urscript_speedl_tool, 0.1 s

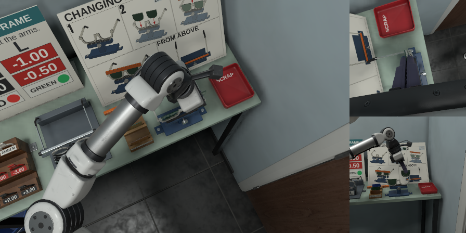R 62 732 302, 37 91 19, 41 2 -91, 1. Camera 880, 1 95 31, 100 -1 0

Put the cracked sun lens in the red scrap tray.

speedl(in_tool([0.178, -0.060, 0.067, 0.19, -0.07, 0.46]), a=5)
rq_move(255)
